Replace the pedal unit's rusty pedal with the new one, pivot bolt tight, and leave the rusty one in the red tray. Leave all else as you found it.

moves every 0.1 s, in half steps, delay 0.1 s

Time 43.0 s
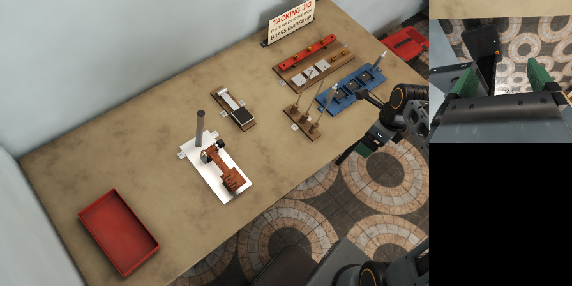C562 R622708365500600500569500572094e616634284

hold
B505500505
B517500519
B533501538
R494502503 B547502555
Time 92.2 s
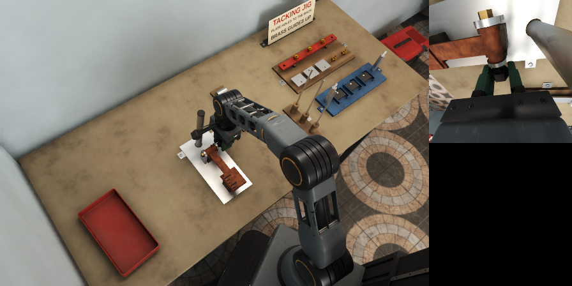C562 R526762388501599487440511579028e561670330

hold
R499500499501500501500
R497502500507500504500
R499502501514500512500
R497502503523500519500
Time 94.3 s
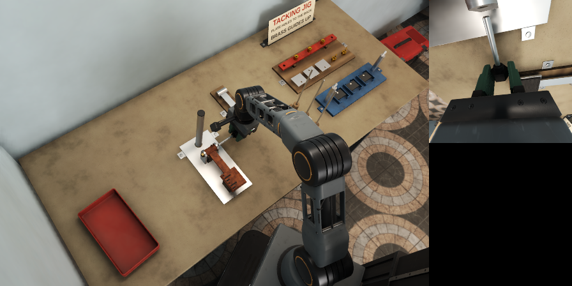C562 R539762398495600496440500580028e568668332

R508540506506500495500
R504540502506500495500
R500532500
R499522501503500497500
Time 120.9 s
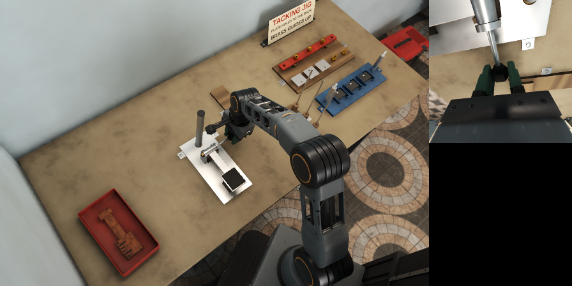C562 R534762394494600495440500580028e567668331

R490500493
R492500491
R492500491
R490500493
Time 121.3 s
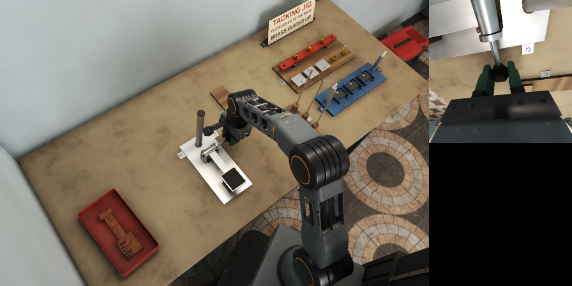C562 R532762393494600495440500580028e566668330

R490500493
R490498493
R490500493
R490500493
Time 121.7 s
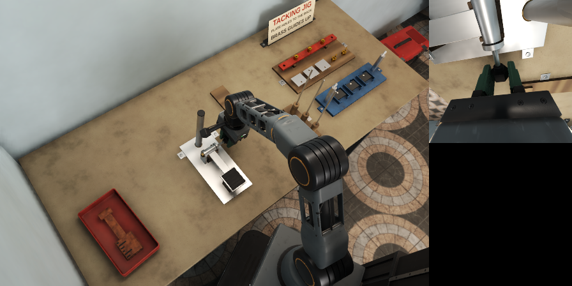C562 R530762391494600495440500580028e565668329

R490500493
R490498493
R490498493
R490500493
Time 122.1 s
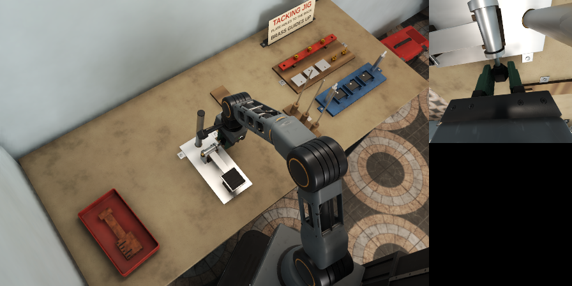C562 R528762390494600495440500580028e564667328

R490500493
R492500491
R493498493
R492498494
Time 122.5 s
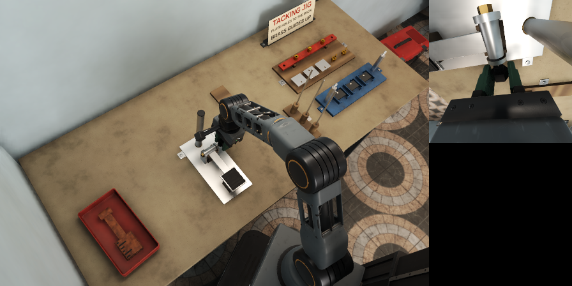C562 R526762388494600495440500580028e564667328

R493500496
R496500496
hold
hold
R499500496494500497500
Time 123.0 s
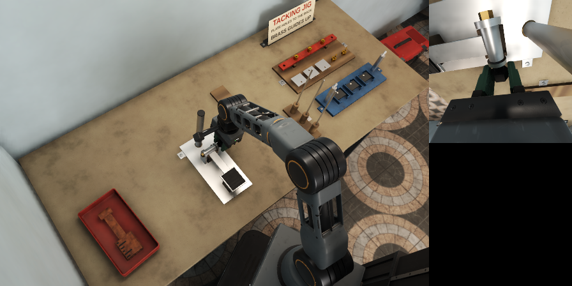C562 R525762388494600495440500580028e563667327

R499500496489500494500
R499500496487500493500
R499500496490500493510
R499500496493500496500
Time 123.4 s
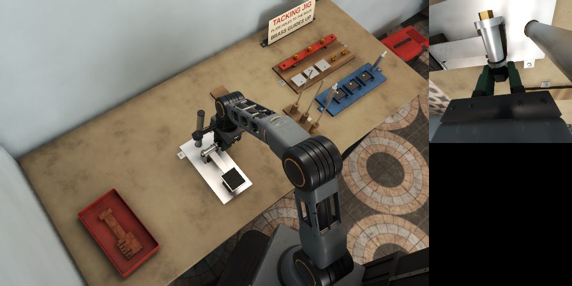C562 R525762388498599489440508579028e562669329

R497500497499500501500
R497502500507498516500
R496504501512498533500
R497504506520496553500
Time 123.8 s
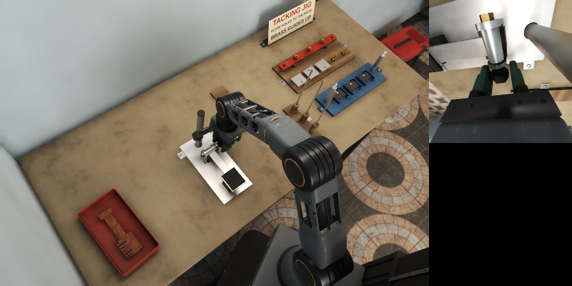C562 R525762388493599491439503579038e562669329

R497504508526496563500
R500502508527496557500
R501502507521498543462
R500500506512500524500
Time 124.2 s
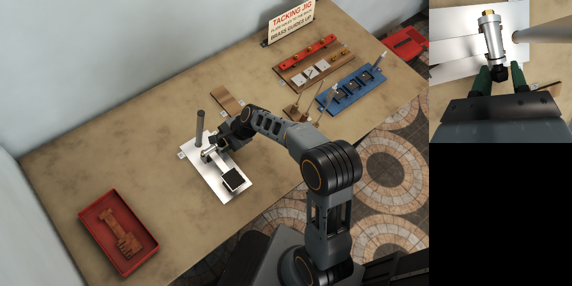C562 R525763389456589507443466575038e570664325

hold
hold
hold
hold
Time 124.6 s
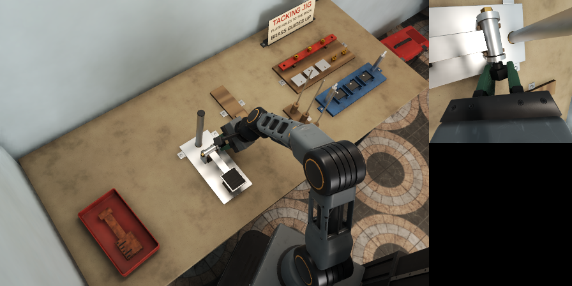C562 R525763389450586510446460573025e572664325

R500500500499498499500
R500502497485498490500
R500502494467498476500
R505502490443498457500
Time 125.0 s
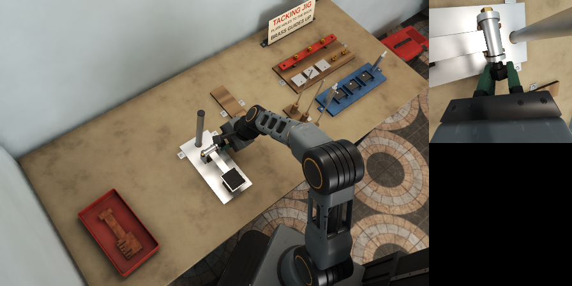C562 R525763389454589504444467576025e571664326

R507502487427498443500
R509500486416498434500
R509496486419498434513
R509496489434498447500
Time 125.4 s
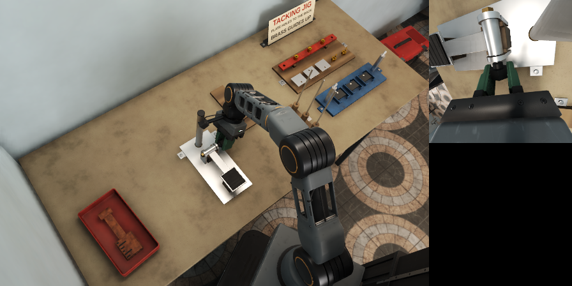C562 R526763387490588454443533575025e563675339

R506496492456498465500
R502500496492500491500
R499504501524500516500
R494502505554500543500
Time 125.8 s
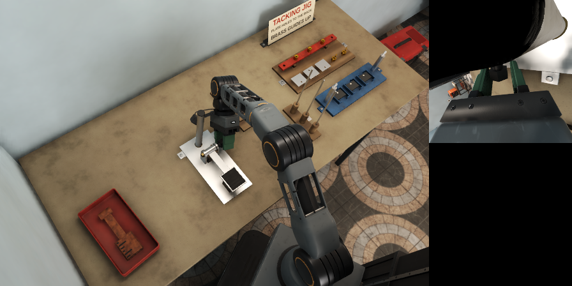C562 R527763386504577436451557566038e557689349

R491504511575500559500
R490500512584500566500
R488498514584502566462
R493496513568502552500
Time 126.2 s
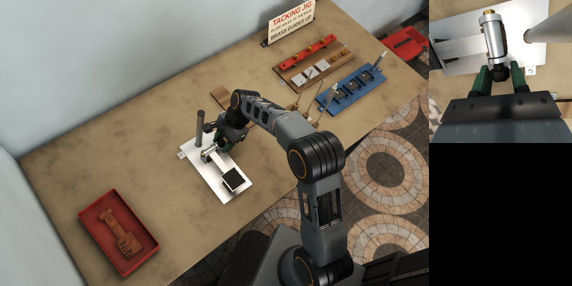C562 R525763388469593482439495579038e566671334

R500498511544502532500
R501500504510500507500
R503502497478500482500
R503504492446498457500
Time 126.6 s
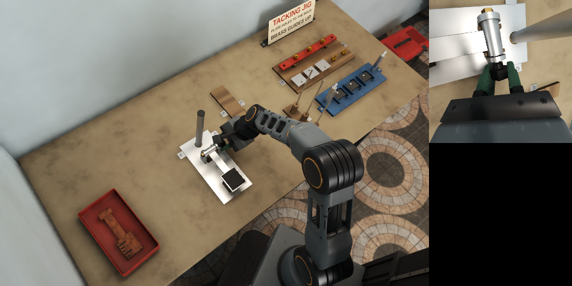C562 R525763389453588503443467576025e571664326

R507502487425500441500
R509500486416500431500
R510496488417498432513
R509496489434498444500
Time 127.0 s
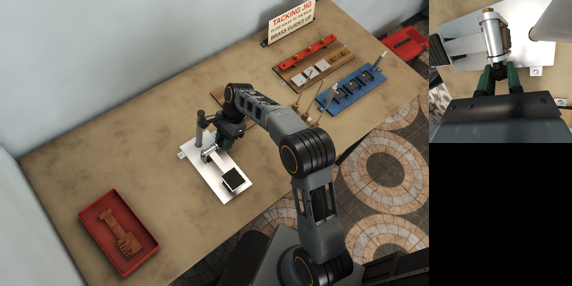C562 R526763387490588454443532575025e563675339

R506496492457498463500
R503500497492500491500
R497504503524500516500
R496504507553500541500
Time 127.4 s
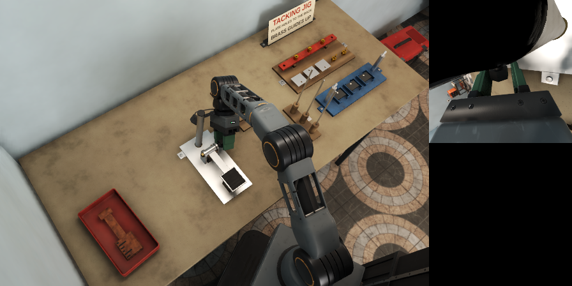C562 R527763386502579439449553568038e558686347

R491504511573500557500
R490500512584502566500
R488496514584502566462
R493496513568502552500
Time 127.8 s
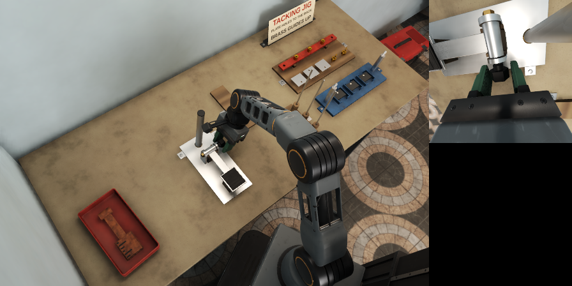C562 R525763388469593482440495580038e566671334

R498498510546502534500
R501502504511500506500
R503502497478500482500
R504502493445500459500
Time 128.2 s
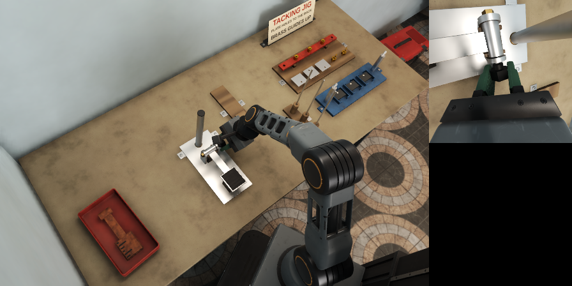C562 R524763389454589504443467575025e571664326

R509502489425500441500
R510500488416500431500
R513496488417500432513
R510496490434498444500
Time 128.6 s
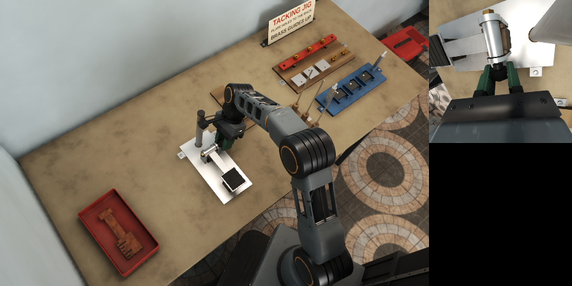C562 R526763387489589455443532576025e563675339

R507496493456498462500
R504500499490500490500
R501504501522500515500
R496504507554500540500
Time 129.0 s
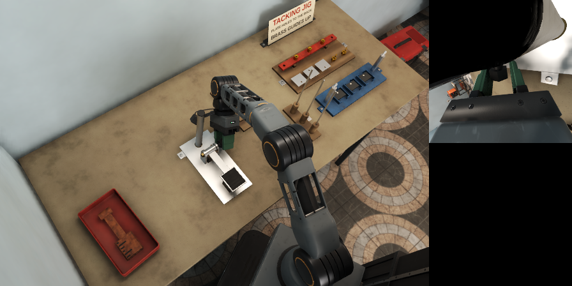C562 R527763386504577436451557566038e557689349

R491504511573500557500
R490500512584500566500
R490498512584502566462
R493498513568502552500
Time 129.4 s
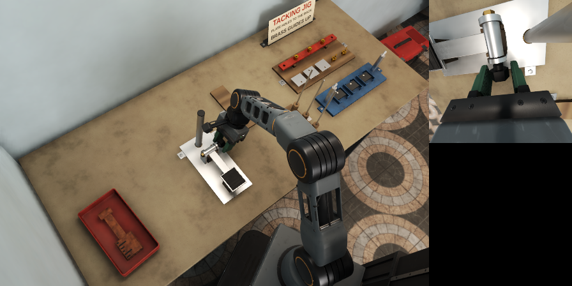C562 R525763388469593482439495579038e566671334

R498498510546502531500
R501500504511502506500
R503502497478500482500
R504504493445498459500
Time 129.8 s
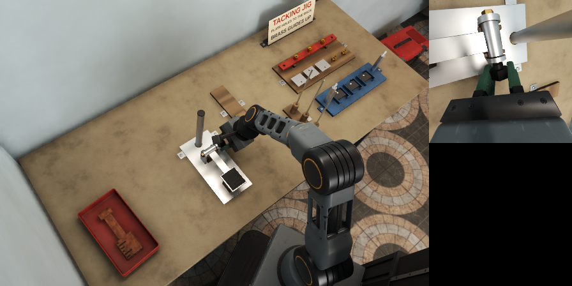C562 R524763389454589504443467576025e571664326

R509504489425498441500
R510502488414498432500
R510498488417498432513
R510496490434498444500
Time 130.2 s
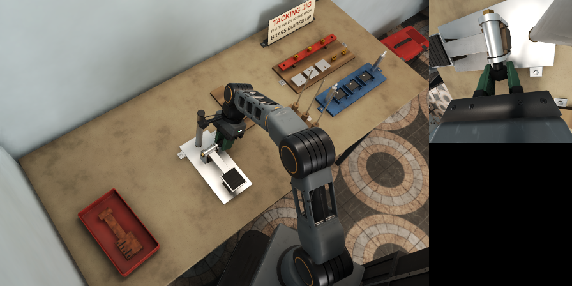C562 R526763387490588454443533575025e563675339

R507498493457498463500
R503500497492500491500
R499504501524500516500
R496504507554500543500
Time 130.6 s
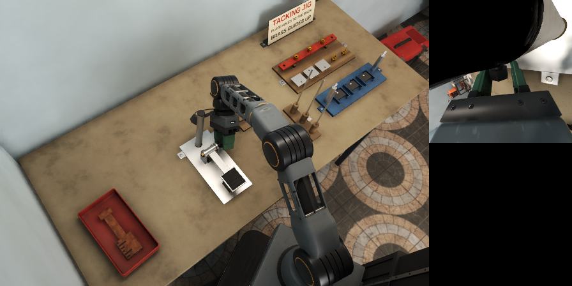C562 R527763386504577436451557566038e557689349

R491504511573500557500
R490500512584502566500
R490498512584502566462
R495498513568502552500
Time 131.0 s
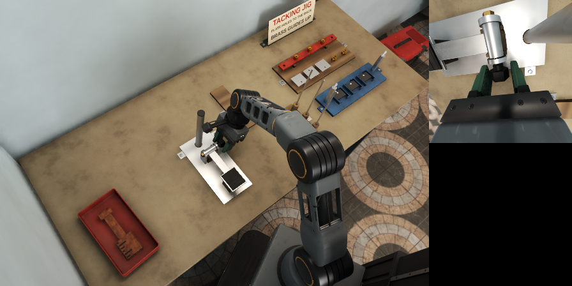C562 R525763388468593482440495580038e566671334

R498498510548502534500
R500500508525502518500
R504500507
R505500506
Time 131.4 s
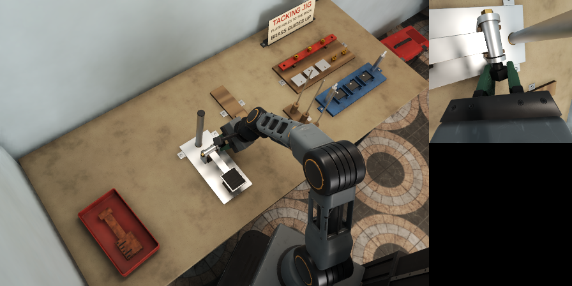C562 R524763389449586510445459573025e572664325

R505500506500500500500
hold
hold
R504502502485500487500
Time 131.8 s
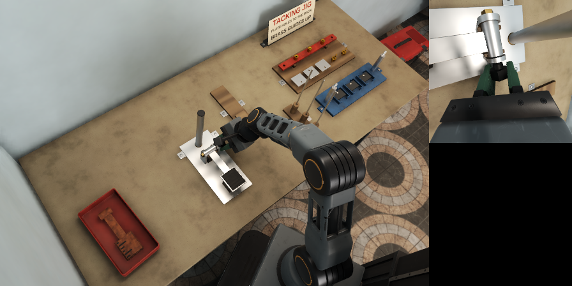C562 R524763389449585510445459573025e572664325

R504502496467500474500
R506502492443498457500
R507502487425498441500
R510500488414498432500
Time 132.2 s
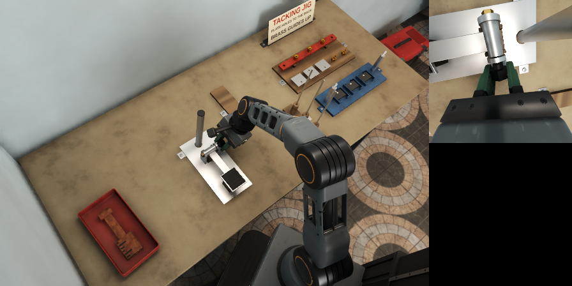C562 R525763388468593483440494580025e569667330

R512496489417498432513
R510496490434498444500
R507496493456498462500
R503500497490498490500
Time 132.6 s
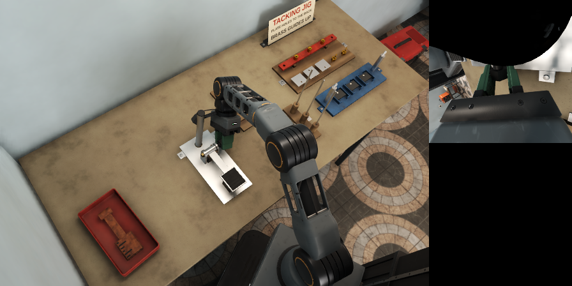C562 R527762386503577436450557566025e558686347

R499504501522500515500
R496504507555500541500
R493504513575500559500
R491500514584502566500
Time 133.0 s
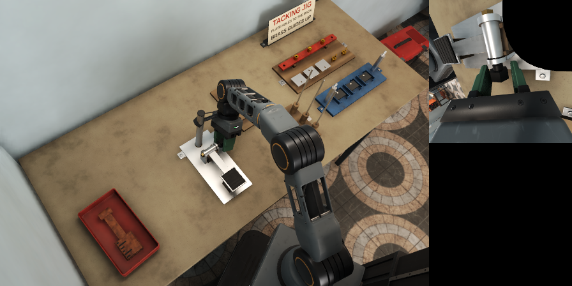C562 R526763387490588454443533575038e560681344

R491498514583502565462
R494498511568502552500
R498498510547502533500
R500500506511502506500
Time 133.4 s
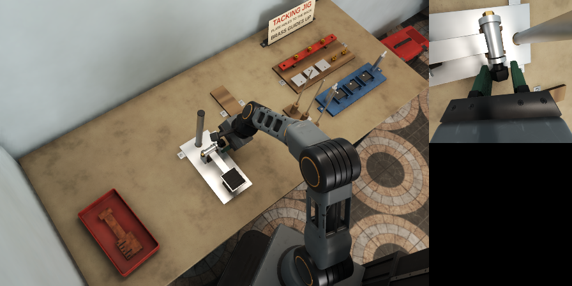C562 R524763389454588503443468576033e570665327

R503502497478500482500
R503504492445498459500
R507502487423498441500
R510500488413498431500
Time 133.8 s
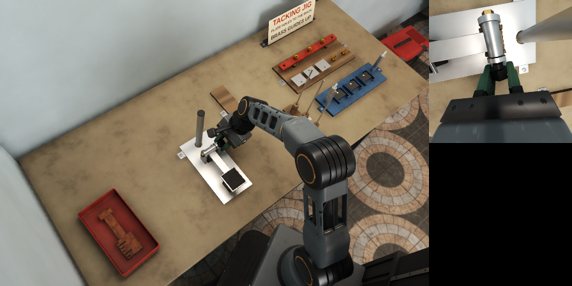C562 R525763388468593484440493580025e569667329

R510498488417498432513
R510496490434498444500
R507496493456498462500
R504500499490498490500
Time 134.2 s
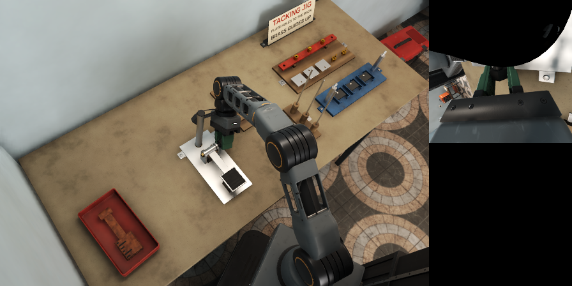C562 R526762386503577436450557565025e558686347

R501504501524498516500
R496504507555500541500
R491504511575502556500
R490500512584502566500
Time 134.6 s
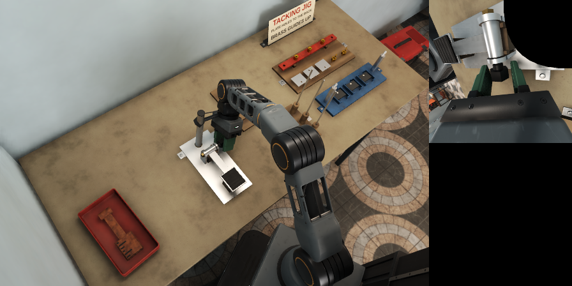C562 R526763387490588454443533575038e560681344

R490498512584502566462
R494498511568502552500
R498498510546502531500
R500502506511500506500
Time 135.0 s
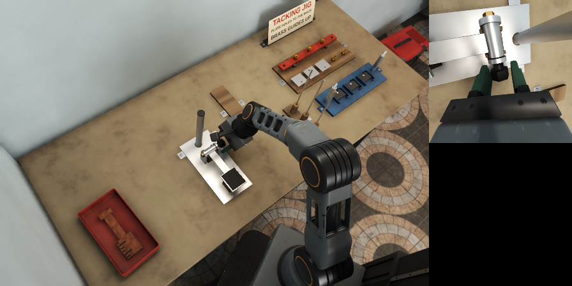C562 R524763389454588503443468576038e570665327

R503502497478500482500
R503504492445498459500
R507504487424498440500
R509500486416500431500
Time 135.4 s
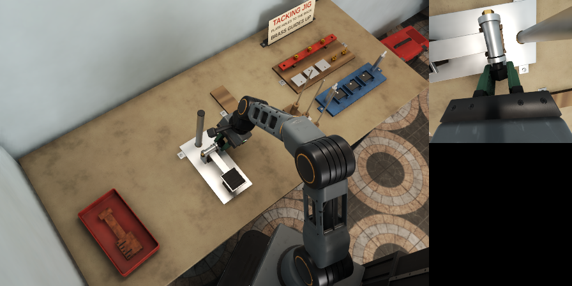C562 R525763388468593483440494580025e569667330

R510498488417500432513
R509496489434498444500
R507496493457498463500
R503502497492500491500
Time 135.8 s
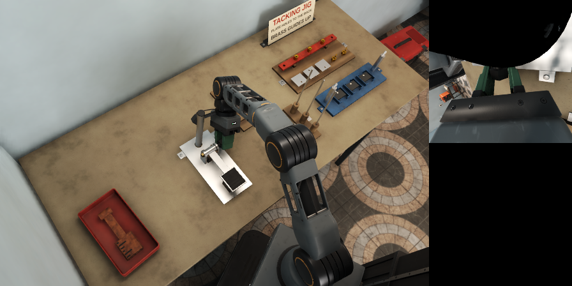C562 R527762386504577436450557565033e558686347

R497504503521500516500
R494502505553500541500
R491504511575502559500
R490500512586502568500
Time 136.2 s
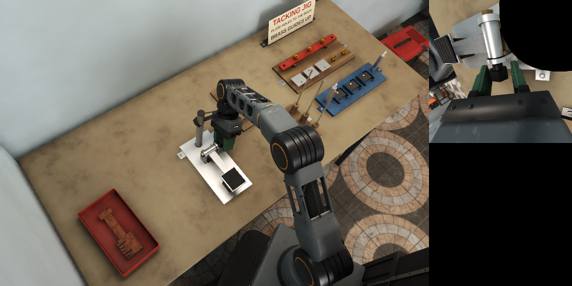C562 R526763387491588454443533575038e560682344

R488498514584502566462
R494498511568502552500
R500498508544502532500
R501500504511500506500
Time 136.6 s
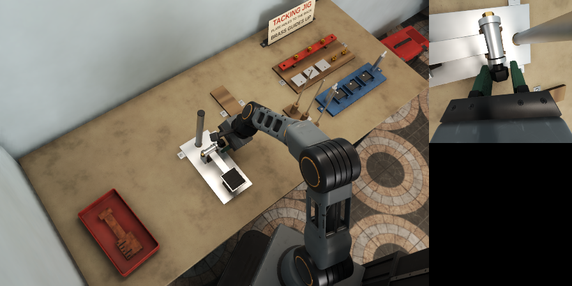C562 R524763389452587505444465575028e571664326

R501502499478500482500
R504504493445500459500
R509502489425500441500
R510500488416498431500
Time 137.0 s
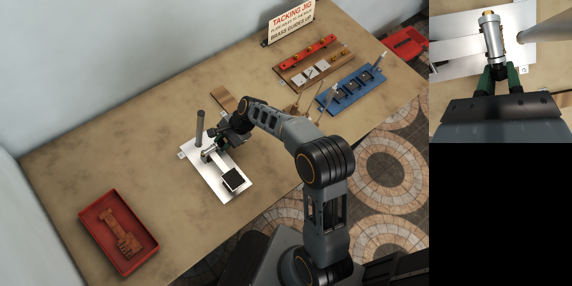C562 R525763388468593483440494580025e569667330

R510498488417498432513
R510496490434498444500
R507496493456498462500
R504500499490500490500
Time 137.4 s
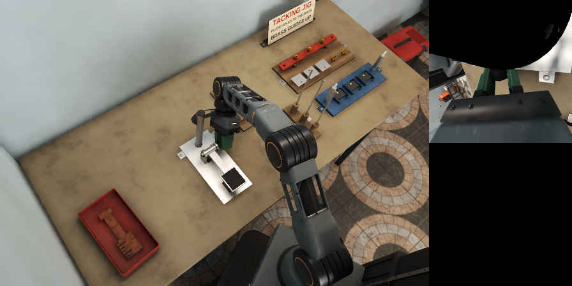C562 R526762386504577436450557565025e558686347

R501504501524500516500
R494504505555500541500
R490504510576500558500
R490500512584500566500
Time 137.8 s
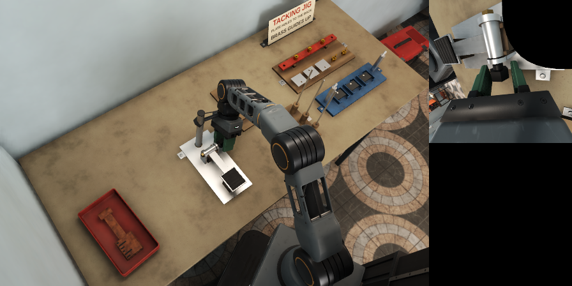C562 R526763386490588454443533575038e560681344

R491498514583502565462
R494498514568502552500
R498498510547502533500
R500500503511500506500
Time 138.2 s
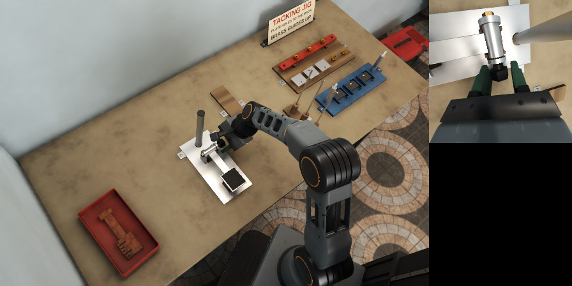C562 R524763389453588503443468576038e570665327

R502502496478500482500
R503504492445498459500
R509504489424500440500
R510502488416500431500
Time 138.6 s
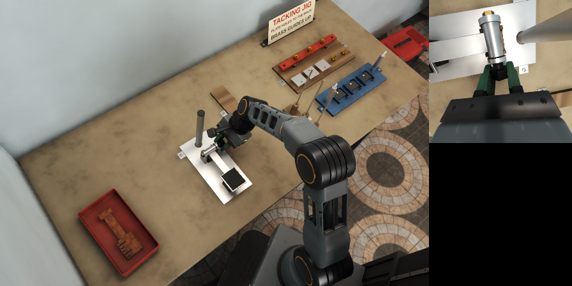C562 R525763388468593483440494580025e569667329

R510498488417498432513
R509498489432498446500
R507498493456498462500
R503502497490500490500
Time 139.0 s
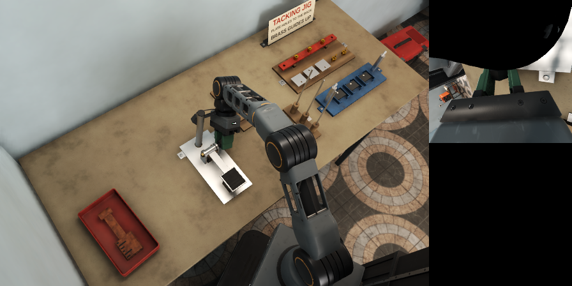C562 R527762386506575434451560564035e557689349

R499504501524500516500
R496502507554500543500
R491502511575500559500
R488502514584502566500
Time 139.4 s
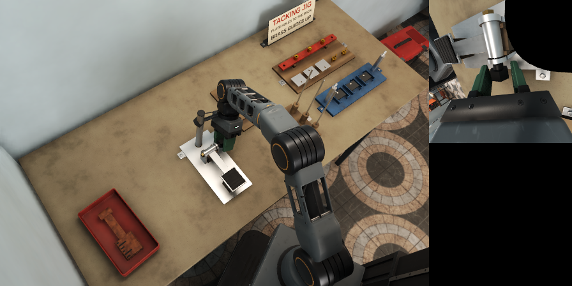C562 R526763387490588454443533575038e560681344

R490498512584502566462
R494498511568502552500
R498498510548502534500
R498500507525502518500
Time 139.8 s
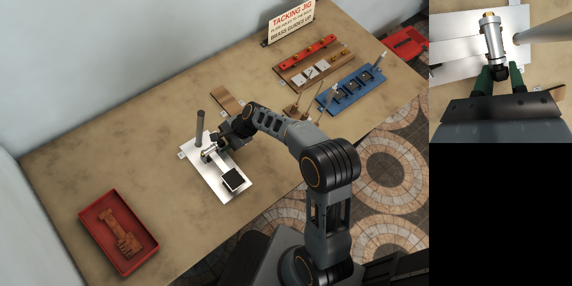C562 R524763389454588503443468576028e570665327

hold
hold
hold
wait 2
R501500499485500490500
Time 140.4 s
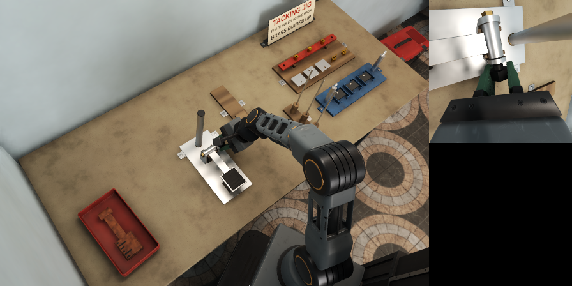C562 R524763389449586510445459573025e571664325

R504502496465500475500
R506502492442498456500
R509502489425498441500
R510498488416500434500
